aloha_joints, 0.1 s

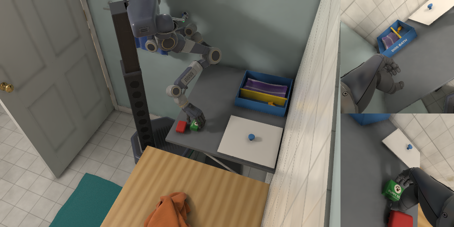R joints 0 51 147 117 11 -87 -121, 168 -418 31, -1 -9 -100, 80 -60 5, 62, tips 15 8 125, 21 85 126, 4 85 125, -12 85 121, -28 88 109. L joints -46 1 12 113 9 -74 -7, 366 -38 123, 0 -10 -100, -73 68 -7, 26, tips 15 -26 124, 21 -68 125, 4 -68 125, -13 -68 122, -27 -70 109. Torso joints 700. Base. Camera -143 -1449 1275, 11 67 -73, 97 -24 -7
[-0.801, 0.023, 0.217, 1.969, 0.161, -1.292, -0.130, 0.28, 0.015, -0.026, 0.124, 0.021, -0.068, 0.125, 0.004, -0.068, 0.125, -0.013, -0.068, 0.122, -0.027, -0.070, 0.109, 0.008, 0.896, 2.557, 2.040, 0.198, -1.516, -2.108, 0.64, 0.015, 0.008, 0.125, 0.021, 0.085, 0.126, 0.004, 0.085, 0.125, -0.012, 0.085, 0.121, -0.028, 0.088, 0.109, 0.700, 0.000, 0.000, 0.000]

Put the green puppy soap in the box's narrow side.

[-0.801, 0.020, 0.217, 1.967, 0.162, -1.288, -0.130, 0.27, 0.016, -0.026, 0.124, 0.020, -0.067, 0.126, 0.004, -0.068, 0.125, -0.013, -0.068, 0.122, -0.027, -0.070, 0.109, 0.022, 0.899, 2.562, 2.025, 0.195, -1.506, -2.128, 0.64, 0.015, 0.008, 0.125, 0.021, 0.085, 0.126, 0.004, 0.085, 0.125, -0.012, 0.086, 0.121, -0.028, 0.088, 0.109, 0.702, 0.000, 0.000, 0.000]
